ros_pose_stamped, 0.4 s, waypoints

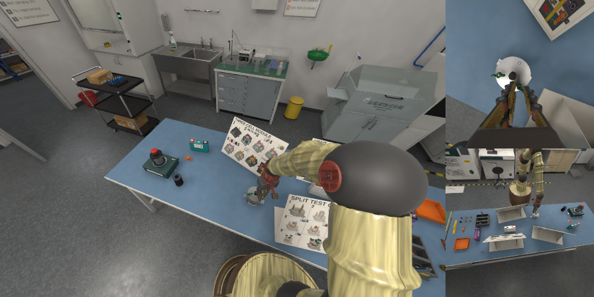R 452 76 120, 0 0 -100, 42 -91 0, 19. Base. Camera 53 210 922, 65 15 -75, 22 -97 0
pose: {position: {x: 0.4521, y: 0.0758, z: 0.1204}, orientation: {x: 0.977, y: 0.214, z: 0.001, w: 0.000}}
gripper: {position: 0.0190}
base: {forward: 0.0000, left: 0.0000, turn_left: 0.000}

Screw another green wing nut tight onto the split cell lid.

pose: {position: {x: 0.4524, y: 0.0761, z: 0.1096}, orientation: {x: 0.919, y: 0.395, z: 0.001, w: 0.000}}
gripper: {position: 0.0000}
base: {forward: 0.0000, left: 0.0004, turn_left: 0.000}
